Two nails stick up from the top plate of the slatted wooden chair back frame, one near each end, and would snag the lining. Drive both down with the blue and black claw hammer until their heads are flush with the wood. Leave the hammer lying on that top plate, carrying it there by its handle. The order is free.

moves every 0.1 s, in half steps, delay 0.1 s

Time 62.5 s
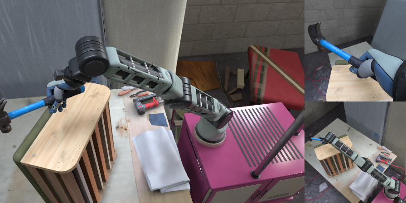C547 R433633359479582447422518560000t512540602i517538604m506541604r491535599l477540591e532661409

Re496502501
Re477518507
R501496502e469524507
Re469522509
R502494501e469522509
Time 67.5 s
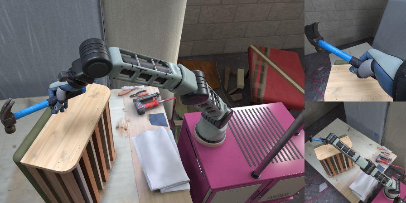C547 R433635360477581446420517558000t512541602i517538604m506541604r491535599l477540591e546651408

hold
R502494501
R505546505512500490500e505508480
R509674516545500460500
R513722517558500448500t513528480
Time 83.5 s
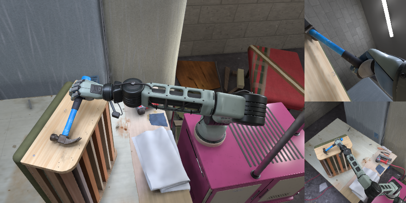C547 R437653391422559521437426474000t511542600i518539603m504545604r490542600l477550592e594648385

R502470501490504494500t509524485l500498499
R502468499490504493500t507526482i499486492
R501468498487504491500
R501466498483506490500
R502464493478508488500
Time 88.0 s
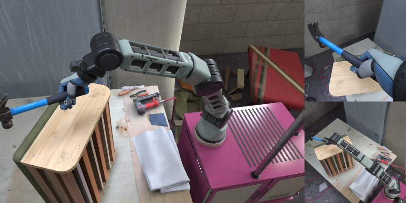C547 R440633363478575438423525558000t510543600i517540603m503545604r490542600l477548591e558642413

R503496497501494512500
R504516493510488514500
R514628506538490479500
R523728521560496448500
R519652515539500462500
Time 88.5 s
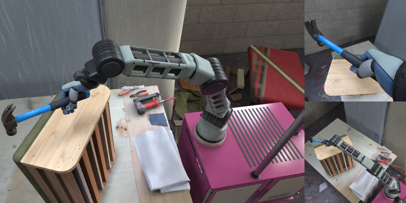C547 R442654364489588453421521557000t510543600i517539603m503545604r490542600l477548591e561643409

R508508506503500497500i499484491
R497416497481500520500
R488380489471500529500
R488362489464500535500
R491372490466500535500
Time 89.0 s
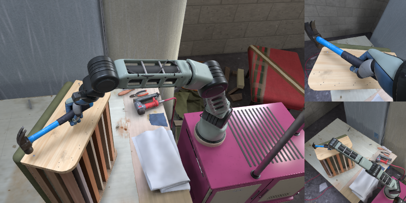C547 R442651363488587452420521557000t510543600i517539603m503545604r490542600l477548591e561642411

R494418493477500523500
R498470499
hold
R504494501
R506494507499502502500
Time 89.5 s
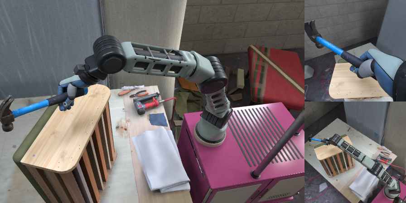C547 R440634361476575439417517554000t510543600i517539603m503545604r490542600l477548591e562640414

R514496542499506504500
R525496580499510504500
R532494599497514505500
R532498597497514503500
R531500595499512502500e555474549
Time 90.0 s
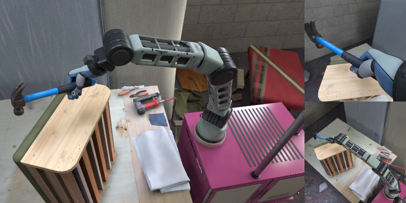C547 R444633376470575441421515559000t510543600i517539603m503545604r490542600l477548591e572634423

R532498597501514504500e554476551
R533496593499514504500e549478561
R531496595499514504500e544482568
R532496597499514504500
R533498595499512502500
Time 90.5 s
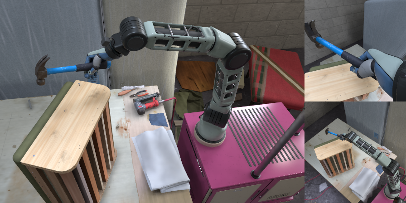C547 R452634404461574446430514570000t511543600i517539603m503545604r490542600l477548591e589626443

R533498595499512502500
R533496593501514504500
R533496593501514504500
R529498587499512504500
R518496555
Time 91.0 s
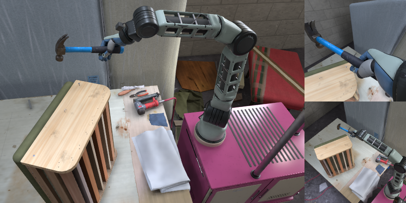C547 R460634428454573450438513577000t510543600i517539603m503545604r490542600l477548591e597625460

R509496516
R503496497
hold
hold
R502496499501502502500
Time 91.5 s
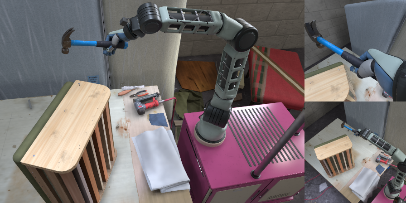C547 R462634435452573452440513579000t511543600i517539603m503545604r490542600l477548591e599625465

R514566504512500478500
R531694514532500437500
R533700515531500435500
R518578505511500472500
R500458500493500510500
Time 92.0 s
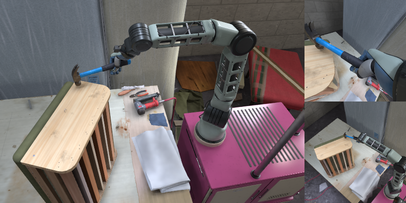C547 R467665438479592466445518582000t511543600i517539603m503545604r490542600l477548591e595625456

R486396494482498532500
R479370491476498540500e516500535
R479364491473500545500e514502534
R486396494479500535500e509502524
R496448499488500518500e504500513
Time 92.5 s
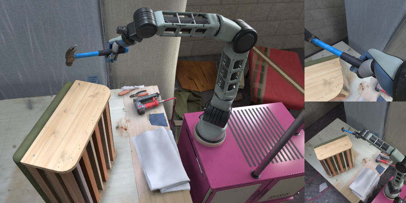C547 R462637436456575451440516578000t511543600i517539603m503545604r490542600l477548591e599625463

Re502500506
hold
hold
R504496499489498497500
R504496499479498491500
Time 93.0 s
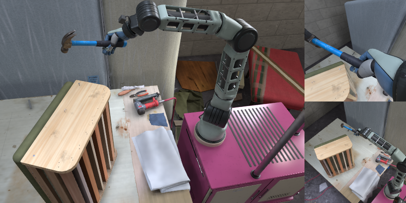C547 R461634435454572449439516578000t511543600i517539603m503545604r490542600l477548591e599625463

R504494499476498488500
R506514500480498481500
R524618510505500453500
R538708516528500430500
R527642509522500452500
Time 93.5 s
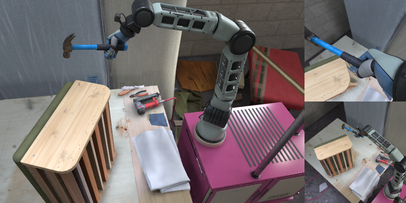C547 R465652436477578443449540576000t511543600i517539603m503545604r490542600l477548591e593625453

R504502501501500498500
R483376492482500540500
R471306485471500565500
R481356491478500548500i499484491e519500538
R495444497e506500521
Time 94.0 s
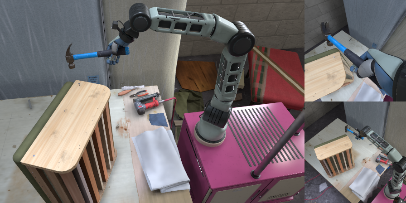C547 R462636435465568436442538572000t511543600i517539603m503545604r490542600l477548591e596625459

hold
R502496501499500504500
hold
hold
hold
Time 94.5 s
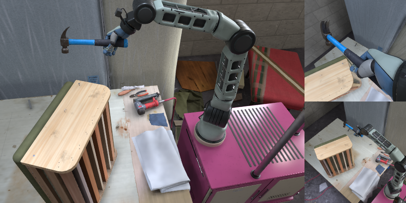C547 R462634435463566435441537572000t511543600i517539603m503545604r490542600l477548591e596625460

hold
R503494497510496512500
R504494493519490522500
R506494490521486523500
R510514493523486514500
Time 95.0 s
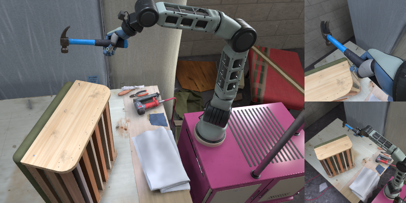C547 R462634433459569440433522571000t511543600i517539603m503545604r490542600l477548591e599625465

R526628503533492470500
R539724514539498433500
R527646509524498454500
R507514504502500493500
R491422498488500524500e511500530
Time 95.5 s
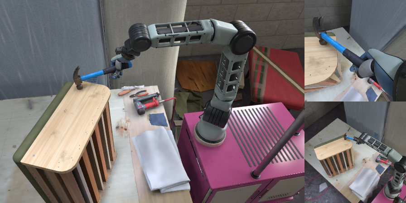C547 R468665436485589456436526573000t510543600i517538602m503545604r490542600l477548591e596625459

R483378492482500540500e518502543
R483362490480500545500e518502541
R485368490479502543500e513502532
R492420494485500529500e507502519
R498472499e503500510
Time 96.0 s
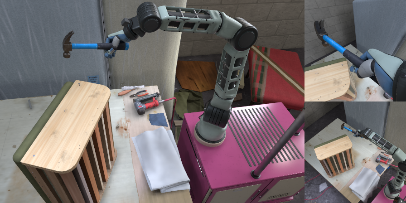C547 R463633433458570443430515570000t511543600i517538602m503545604r490542600l477548591e600626467

Re499500504
hold
R507520504503502495500
R520634519521500459500
R530730531536500428500
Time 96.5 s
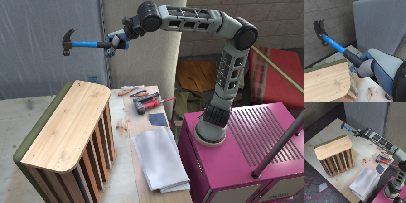C547 R463639434462574445431517570000t511543600i517538602m503545604r490542600l477548591e600626467

R523658521524500452500
R506520507505500495500
R491424498493500525500e513500530
R481384491486500539500e518502543
R478364490482500547500e518502543
